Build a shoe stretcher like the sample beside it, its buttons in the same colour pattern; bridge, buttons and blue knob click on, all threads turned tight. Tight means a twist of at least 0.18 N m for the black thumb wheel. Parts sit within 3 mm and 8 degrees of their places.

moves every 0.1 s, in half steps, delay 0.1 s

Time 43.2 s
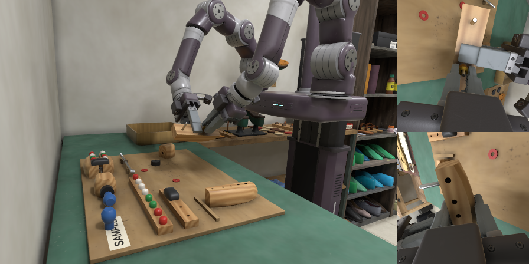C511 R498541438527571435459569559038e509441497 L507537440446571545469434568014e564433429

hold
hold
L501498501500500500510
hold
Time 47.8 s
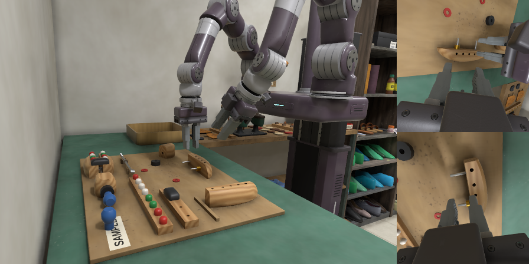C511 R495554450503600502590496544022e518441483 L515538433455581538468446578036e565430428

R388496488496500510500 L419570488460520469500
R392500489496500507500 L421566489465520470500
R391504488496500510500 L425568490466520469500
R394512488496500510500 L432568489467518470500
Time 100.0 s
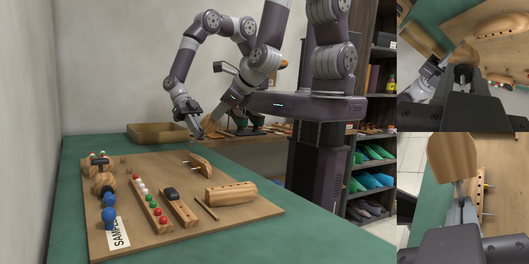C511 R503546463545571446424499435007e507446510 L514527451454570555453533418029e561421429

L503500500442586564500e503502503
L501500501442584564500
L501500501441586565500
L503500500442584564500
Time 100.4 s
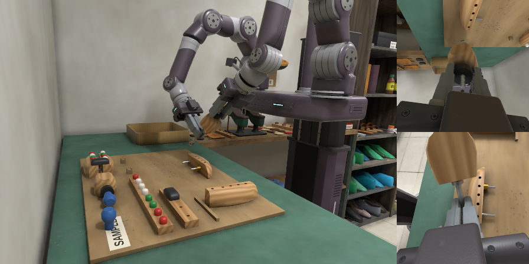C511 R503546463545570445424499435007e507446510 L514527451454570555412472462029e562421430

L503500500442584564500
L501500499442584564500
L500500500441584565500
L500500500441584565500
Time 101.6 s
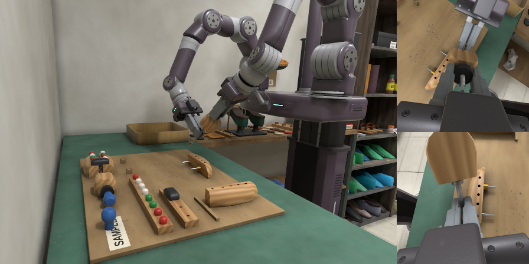C511 R503546463545571445424499435007e507446510 L515528451455571555573494568029e572426435

L501498501487518516500
hold
L503500500504494496500
L503500500523464472500
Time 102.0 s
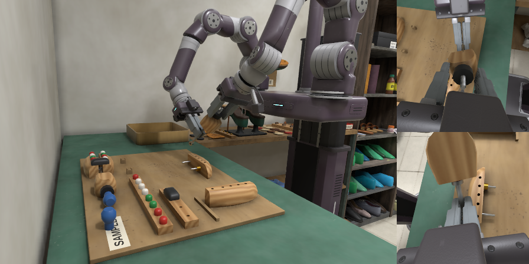C511 R503546463545571446424499435007e507446510 L514527451454570554585518549043e573428436

L501498501542434449500
L501498501554418438500
L501498501556414435500
L501500501556416435500
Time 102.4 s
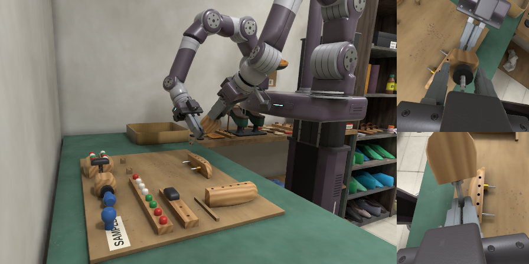C511 R503546463545571446424499435007e507446510 L514527451454571554558478578043e571426435

L501498501556416435500
L503498500556414435500
L503498500555416436500
L503500503555416436500
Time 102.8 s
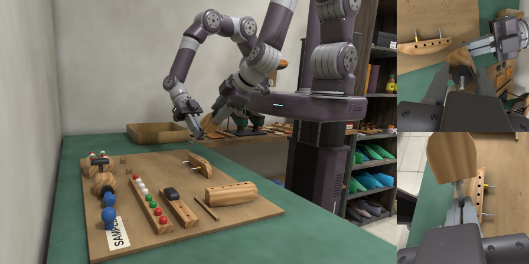C511 R503546463545571446424499435007e507446510 L514527451455571554494437577043e567424433

L501498501556414435500
L501498501555416436500
L501498501555416436500
L501500501556416435500
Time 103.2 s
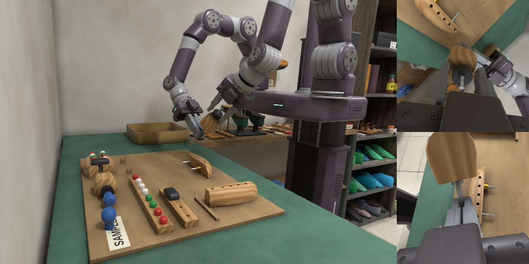C511 R503546463545571446424499435007e507446510 L514527451454571554422439515043e565422431

L501498501556416435500
L503498500555416436500
L503498500555414436500
L501498501555414436500
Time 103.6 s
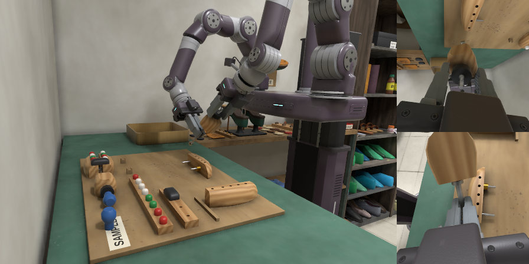C511 R503546463545571446424499435007e507446510 L514528451455571554417489445043e562421430

L501498501556416435500
L501498501556416435500
L501500501555416436500
L501500501554416435500
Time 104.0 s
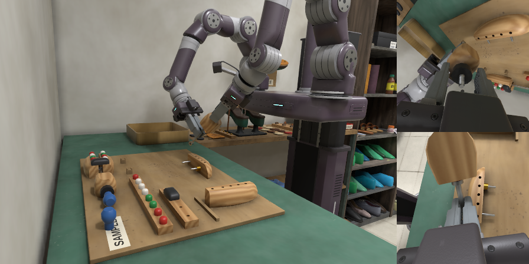C511 R503546463545571446424499435007e507446510 L514527451454570555473548416043e560421429

L501498501554416435500
L503498500556414435500
L503498500555416436500
L501498501555416436500
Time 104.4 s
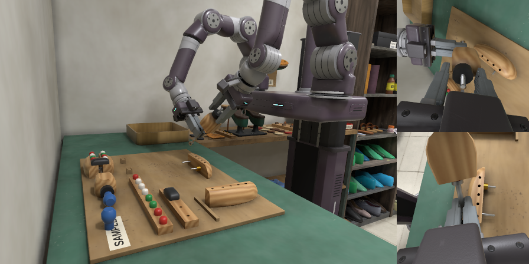C511 R503546463545571446424499435007e507446510 L514528451454571554549571449043e559420428

L501498501552420439500
L501498501532450462500
L501498501511482486500
hold
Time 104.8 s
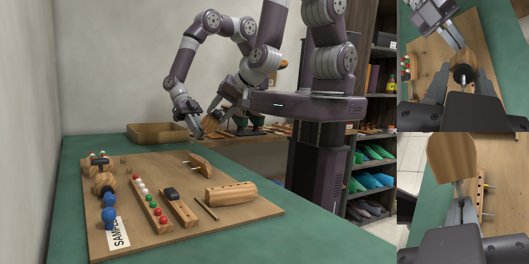C511 R503546463545571446424499435007e507446510 L514527451454570554586550508043e559420428

hold
L503498500500500500460
L503498500500500500460
L501500501500500500462
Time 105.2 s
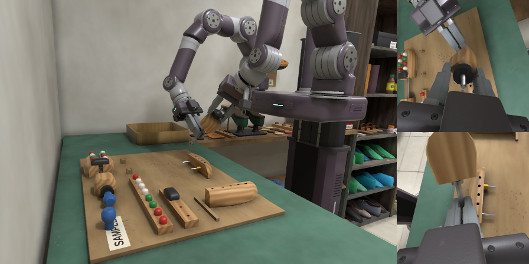C511 R503546463545571446424499435007e507446510 L514527451454571554587549509029e559420428

hold
L501498501496506504500
L501498501477536528500
L501498501456566552500
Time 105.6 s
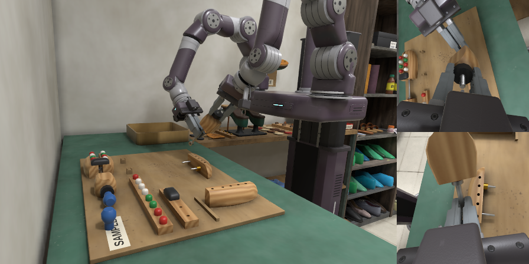C511 R503546463545571446424499435007e507446510 L514527451455571554585552503029e559420428

L501498501446580562500
L501500501444584565500
L501500501444584565500
L501500501445586564500e500504500
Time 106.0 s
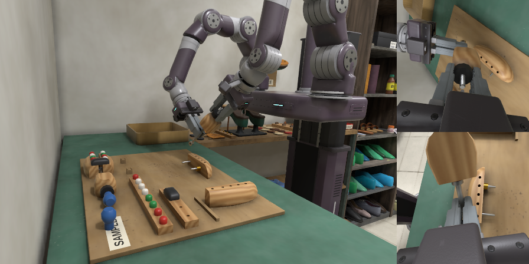C511 R503546463545571446424499435007e507446510 L514528451454570554538571440029e560420429

L501498501444586565500
L501500501444586565500
L503500500444586565500
L503500500445584564500e501504501
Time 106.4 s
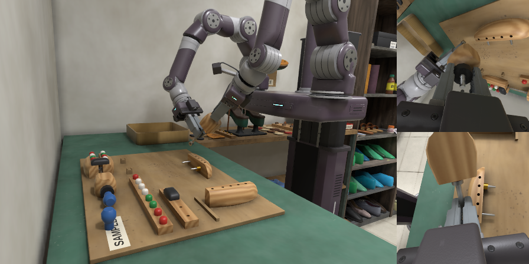C511 R503546463545571446424499435007e507446510 L514527451454570554461539417029e561421429

L503500500444584565500
L501500501444584565500
R503496503 L501500501444584565500
L501498501442584564500
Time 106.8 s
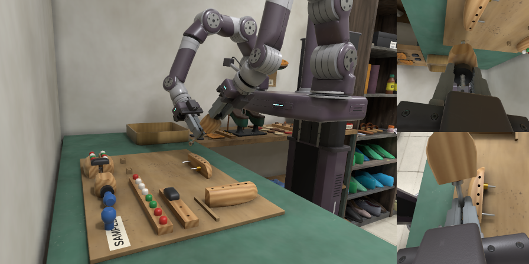C511 R503546463545571446424499435007e507446510 L514528451454570555416487447029e562422430

L501498501442584564500
L500500500442586567500e504502504
L501500499444584565500
L501500499444584565500
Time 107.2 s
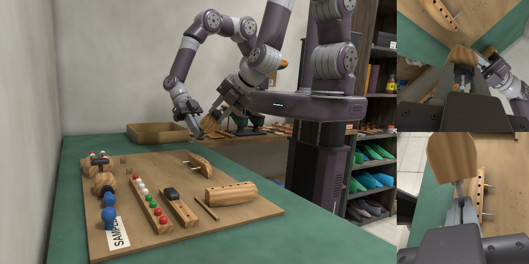C511 R503546463545571446423499436007e507446510 L514528451454570555430434526029e564422431

L500500500444584565500
L501498501442584567500
L501498501444584565500
L501498501444584565500
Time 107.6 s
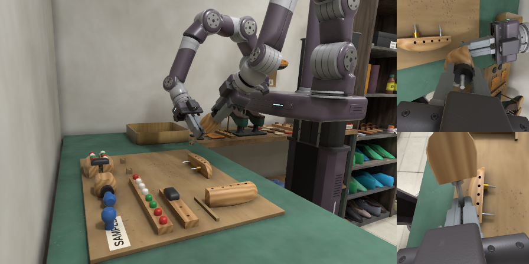C511 R503546463545571446424499435007e507446510 L514528451454570555497437578029e566424432

L500500500442584567500
L500500500442584567500
L501498501444582565500
L501498501448578561514
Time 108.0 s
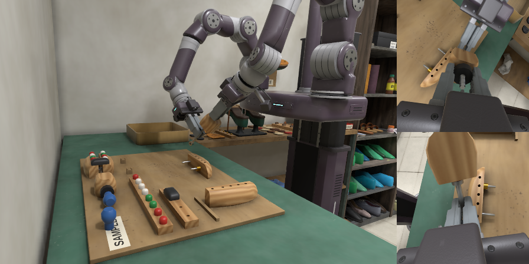C511 R503546463545571445424499435007e507446510 L514528451455570555567486573029e570426434

L501498501466550540500
L501500501486518514500
hold
L500498500504494496500
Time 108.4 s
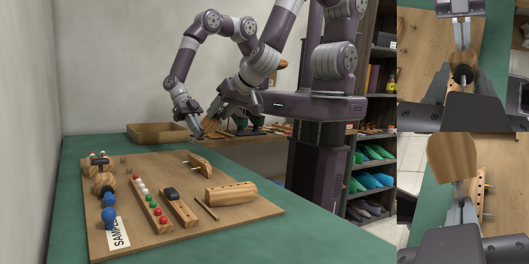C511 R503546463545571446424499435007e507446510 L514528451455571554586517549043e573428436

L503498500524464473500
L503498500542434449500
L501498501552418436500
L501498501555416436500
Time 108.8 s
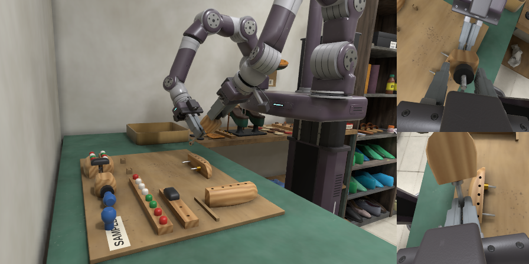C511 R503546463545571446424499435007e507446510 L514528451455571554571493570043e571427435

L503500503555416436500
L501498501556414435500
L501498501555416436500
L503498500556414435500
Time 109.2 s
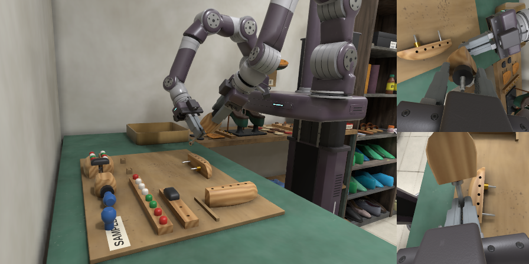C511 R503546463545571446424499435007e507446510 L514528451454571554494437577043e568424433

L503498500555416436500
L501498501555416436500
L501500501556416435500
L501500501556414435500
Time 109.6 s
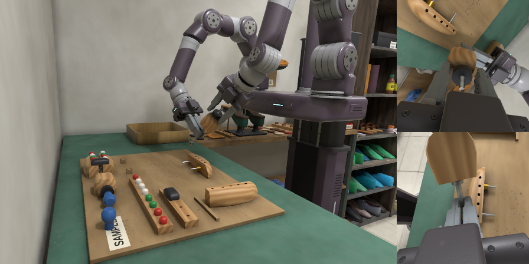C511 R503546463545571446424499435007e507446510 L514528451455571554428435524043e565423432

L501498501556414435500
L501498501555416436500
L503498500555416436500
L503498500555416436500
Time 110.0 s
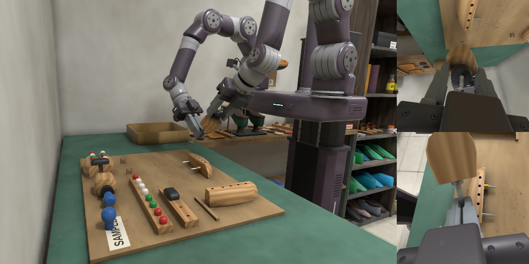C511 R503546463545571446424499435007e507446510 L514528451455571554414481453043e562422430

L501498501556414435500
L501500501556414435500
L501498501555416436500
L501498501555416436500
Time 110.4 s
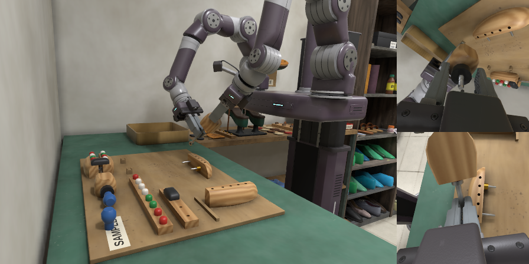C511 R503546463545571446424499435007e507446510 L514528451454570554463541416043e560421429

L501498501556414435500
L501498501555414433500
L501498501554416435500
L503500500556416435500
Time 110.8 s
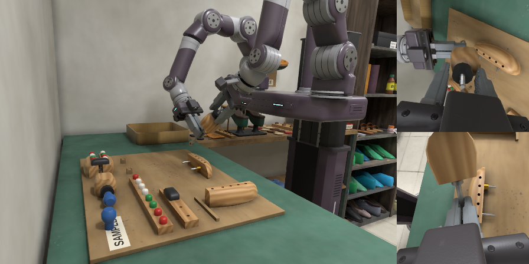C511 R503546463545571446424499435007e507446510 L514528451454571554540571442043e559420429

L503498500555416436500
L501498501552420439500
L501498501532450462500
L501498501513480484500
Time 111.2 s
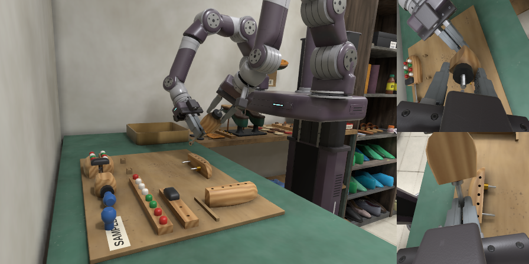C511 R503546463545571446424499435007e507446510 L514528451454571554583555499043e558420428

hold
hold
L501500501499502501460
L501500501499502501460
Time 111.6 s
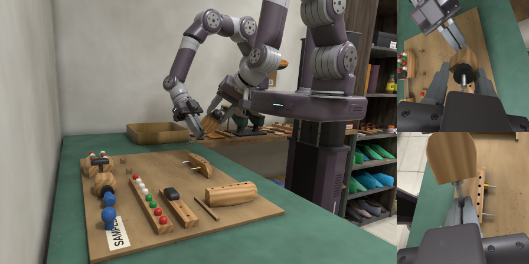C511 R503546463545571446424499435007e507446510 L514528451454571554587549509043e558420428

L503498500500500500465
hold
L501498501497506506500
L501498501479532527500
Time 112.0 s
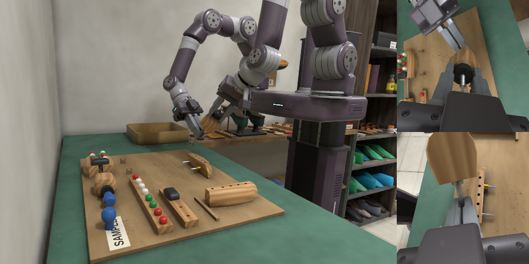C511 R503546463545571446424499435007e507446510 L514528451455571554587549508030e558420428

L501498501461560548500
L501498501451574558500
R501498501499500499500 L501498501449578560500
L503498500448580561500
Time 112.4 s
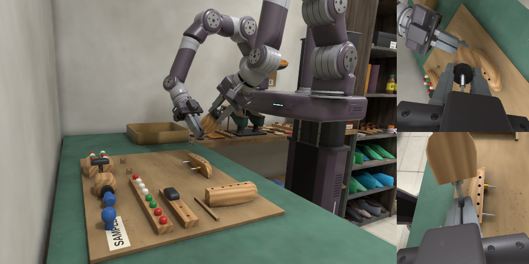C511 R503546463545571446424499435007e507446510 L514528451454571554558570458030e559420428

L503498500448578561500
L503498500449578560500
R501496501 L503498500449578560500
L503498500449578560500
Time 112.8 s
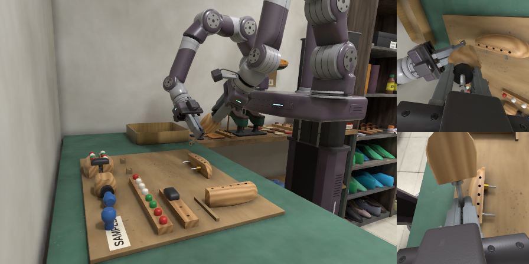C511 R503546463545571446424499435007e507446510 L514528451455571554491557418030e560421429

L503500500448578561500
L503500500449578560500
L503500500448578561500
L503498500448578561500
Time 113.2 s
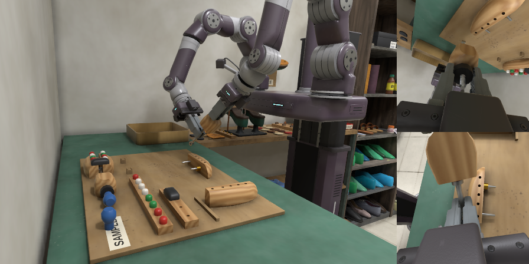C511 R503546463545571446424499435007e507446510 L514528451454570555435516426030e561422430

L503498500446578560500
L501498501448576558500
L501498501452574557500
L501498501469548537500
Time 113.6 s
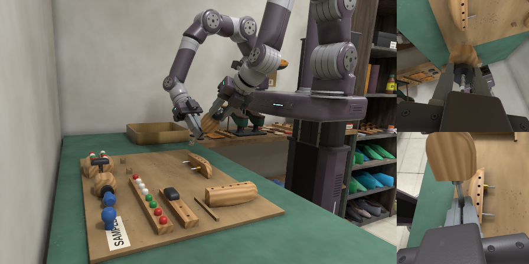C511 R503546463545570445423499436007e507446511 L514528451455571554412455485030e564422431

L500498500489518514500
L500498500
hold
R504500501501498501517
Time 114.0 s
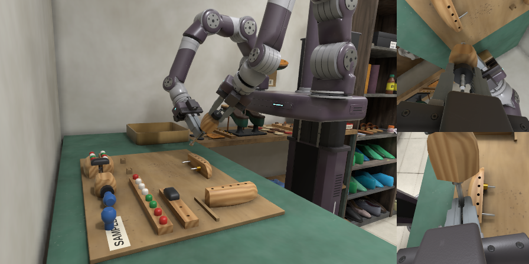C511 R503546463545570445423499436007e507446511 L514528451455571554416445502030e565423432

hold
hold
hold
R500500503 L501498501504494496500
